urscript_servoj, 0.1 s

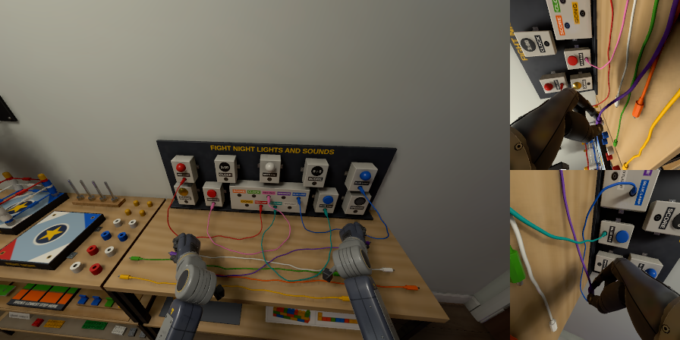R joints 40 16 -48 101 -31 -64 -23, 545 -336 73, 22 -81 -55, 96 27 0, 2, tips 14 35 124, 16 58 126, 7 45 64, -10 42 57, -22 41 52. L joints 12 -2 -26 115 -50 -69 -13, 454 293 74, 15 80 -58, -99 14 -7, 2, tips 14 -34 125, 16 -57 126, 7 -45 64, -10 -42 57, -22 -41 52. Torso joints 544. Base. Camera 121 7 626, 84 7 -54, 8 -100 0
servoj([0.6933, 0.2818, -0.8328, 1.7612, -0.5460, -1.1124, -0.3928]) # right
rq_move(250) # right
set_thumb([0.014, 0.035, 0.124]) # right
set_index([0.016, 0.058, 0.126]) # right
set_middle([0.007, 0.045, 0.064]) # right
set_ring([-0.010, 0.042, 0.057]) # right
set_little([-0.022, 0.041, 0.052]) # right
servoj([0.2129, -0.0432, -0.4476, 2.0081, -0.8744, -1.2005, -0.2322]) # left
rq_move(250) # left
set_thumb([0.014, -0.034, 0.125]) # left
set_index([0.016, -0.057, 0.126]) # left
set_middle([0.007, -0.045, 0.064]) # left
set_ring([-0.010, -0.042, 0.057]) # left
set_little([-0.022, -0.041, 0.052]) # left
set_torso([0.544])
set_base([0.000, 0.000, 0.0000])

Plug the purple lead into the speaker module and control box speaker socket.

servoj([0.8101, 0.2217, -0.8322, 1.9163, -0.3576, -1.0915, -0.7190]) # right
rq_move(255) # right
set_thumb([0.015, 0.042, 0.122]) # right
set_index([0.017, 0.049, 0.123]) # right
set_little([-0.021, 0.041, 0.052]) # right
servoj([0.1806, 0.0273, -0.4739, 2.0498, -0.7694, -1.2417, -0.3575]) # left
rq_move(255) # left
set_thumb([0.015, -0.042, 0.123]) # left
set_index([0.017, -0.049, 0.124]) # left
set_middle([0.006, -0.044, 0.065]) # left
set_ring([-0.011, -0.043, 0.057]) # left
set_little([-0.022, -0.041, 0.053]) # left
set_base([0.000, 0.000, 0.0002])
